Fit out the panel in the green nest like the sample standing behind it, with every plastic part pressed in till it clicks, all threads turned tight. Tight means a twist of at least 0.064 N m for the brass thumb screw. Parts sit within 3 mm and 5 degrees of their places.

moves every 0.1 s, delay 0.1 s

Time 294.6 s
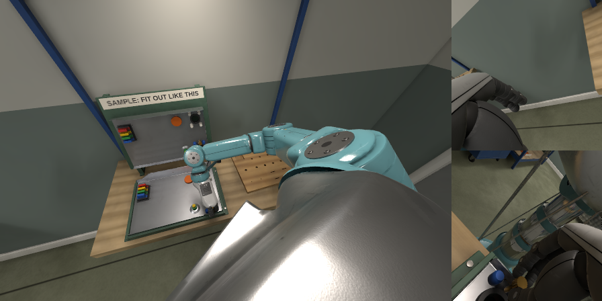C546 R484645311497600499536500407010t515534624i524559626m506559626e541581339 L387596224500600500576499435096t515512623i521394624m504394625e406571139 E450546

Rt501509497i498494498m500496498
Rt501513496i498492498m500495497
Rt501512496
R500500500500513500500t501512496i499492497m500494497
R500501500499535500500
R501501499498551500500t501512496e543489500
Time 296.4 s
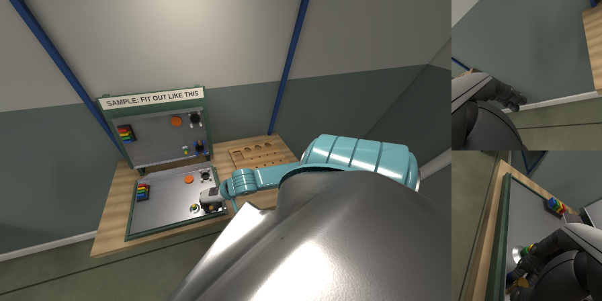C546 R484645310497600499405497531006t514535624i524556625m506557625e581590311 L387596224500600500576499435096t515512623i521394624m504394625e406571139 E450546

R499501500499558499500
R499501500499557498500e449537424
R499501500498557498500e444527453
R498501500498557499500t504517494i498492497m500492497e440519468
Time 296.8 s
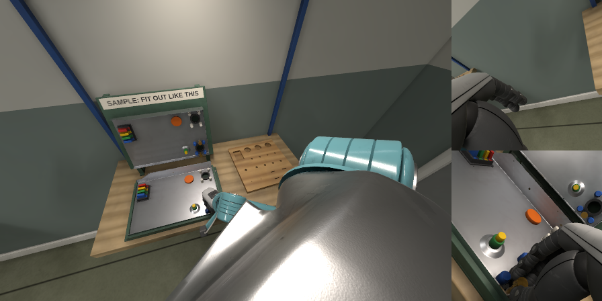C546 R484645310496600499460499591006t515536624i524557626m506557625e568609276 L387596224500600500576500435096t515512623i521394624m504394625e406571139 E450546

R498500500498550499500
R499500499499529499500
R499500499499510499500
hold
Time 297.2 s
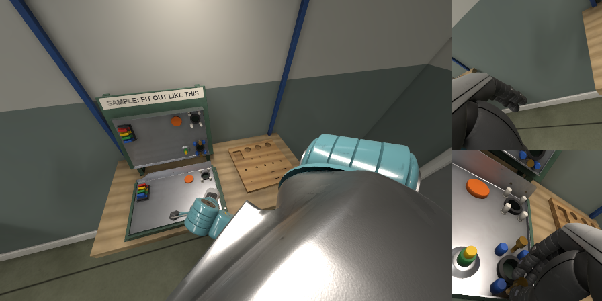C546 R484645310496600500525501597007t515536624i524557625m506557625e548614264 L387596224500600500576500435096t515512623i521394624m504394625e406571139 E450546

hold
hold
hold
R498500499500500500500
hold
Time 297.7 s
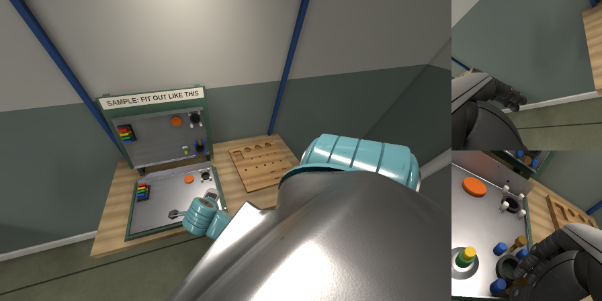C546 R484645310497600499526502597007t515536624i524557626m506557625e547614264 L387596224500600500576499435096t515512623i521394624m504394625e406571139 E450546

hold
Rt503515494i498492497m500493497
R499500499500499500500t501507498i499497499m500497499
Rt500499500i500501500m500501500
R499500499500498500500t500499500
Rt500498500i500501500m500501500
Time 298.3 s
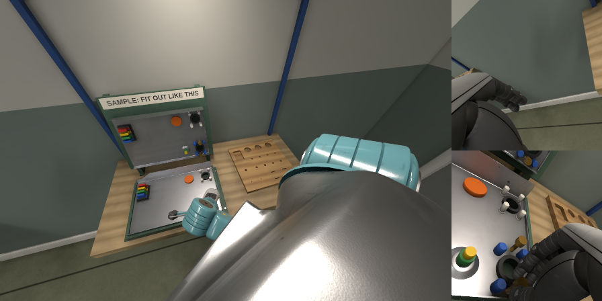C546 R484645310497600500526501597008t515535624i524558626m506558625e547614264 L387596224500600500576499435096t515512623i521394624m504394625e406571139 E450546

R499501499500494500500t500498500i500502500m500502500
R499501500500475500500t500496500i500504500m500504500e529497520
R500501500501455501500t500495500i500508499m500507499
R501500500502446501500i500505499m501506499
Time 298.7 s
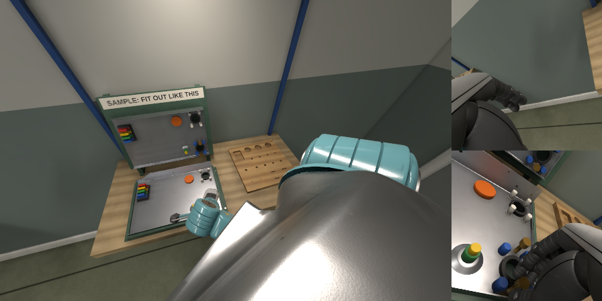C546 R484645310497600499500501600016t515531624i524562626m506563626e559613272 L387596224501600500576499435096t515512623i521394624m504394625e406571139 E450546

R501500499502445501500t500497500i500503500m501503500e555473562
R500500500501444501500m501500500
R500500501501444500500
R501499501501444501500m500499500
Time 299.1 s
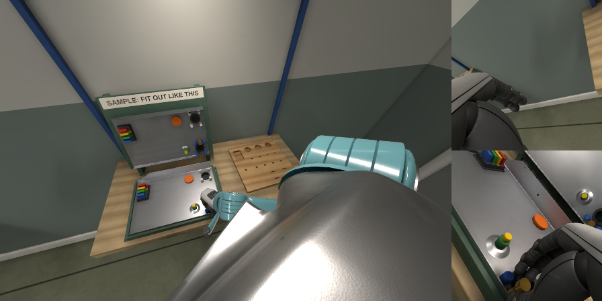C546 R484645310497600500426498567024t515528624i524566626m507567625e579598301 L387595224500600500576499435096t515512623i521394624m504394625e406571139 E450546

R501499500501445501500
R501499501501449500500
R500500503501453500500
R500500504501457501500
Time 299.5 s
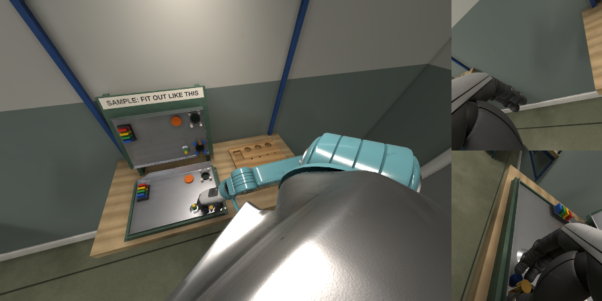C546 R484645309497600500400497504023t515528624i524566626m507566625e579581323 L387595224500600500576500435096t515512623i521394624m504394625e406571139 E450546

R500499504501459501500
R500499503501460500500
R499500502501456500500
R498500500500451501500
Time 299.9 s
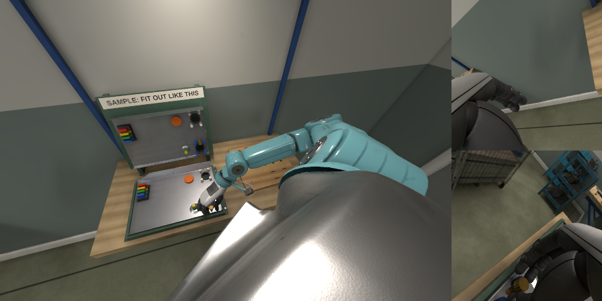C546 R485645311497600500416498445023t515528624i524566626m507566625e571571335 L387595224500600500576500435096t515512623i521394624m504394625e406571139 E450546

R498499500500447501500
R498499500501445500500
R499499500502444500500
R499499500502444500500e451510504
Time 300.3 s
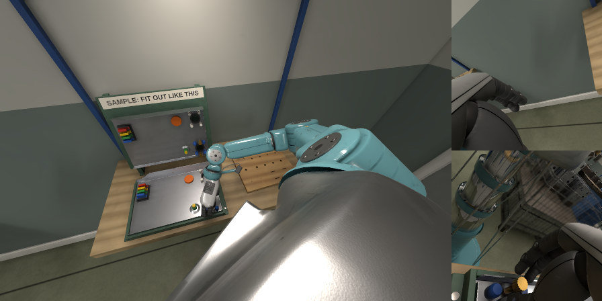C546 R484645311496600499478498403023t515528624i524566626m507566625e556578338 L387595224500600500576500435096t515512623i521394624m504394625e406571139 E450546

R499500500502458500500
R499500501501480500500
hold
hold
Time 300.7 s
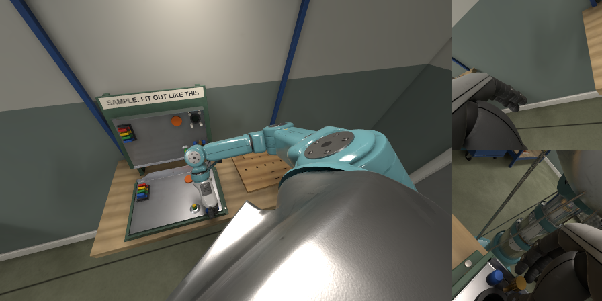C546 R484645311496600499535500406023t515528624i524566626m507566625e542581339 L387595224500600500576499435096t515512623i521394624m504394625e406571139 E450546

hold
hold
Rt500503500i500496500m500497500
Rt500504500i500494500m500496500
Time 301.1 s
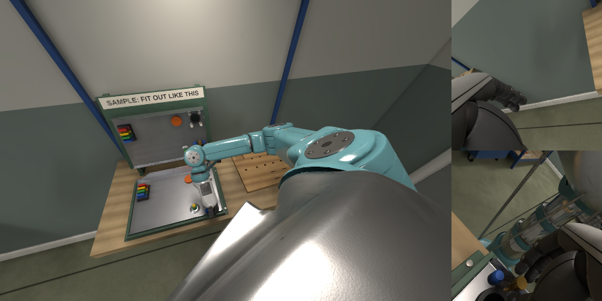C546 R484645311497600499536500407023t515528624i524566626m507566625e541581339 L387595224500600500576499435096t515512623i521394624m504394625e406571139 E450546

Rt500504500i500494500m500496500
Rt500504500i500494499m500496500
Rt500504500i500494499m500496500
Rt500504500i500499500m500495500
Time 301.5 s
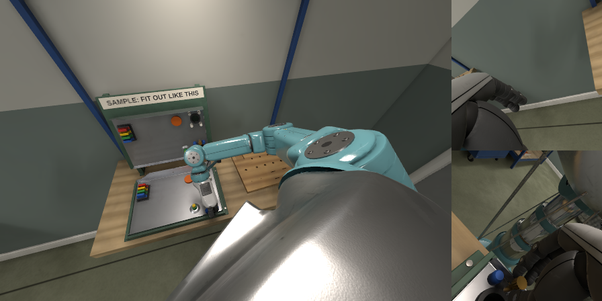C546 R484645311497600499536500407014t515532624i524560626m507561625e541581339 L387595224500600500576499435096t515512623i521394624m504394625e406571139 E450546

Rt500499500m500495500
Rm500495500
Rt501505499i499495499m500499499
Rt501513497i498493498m499496497
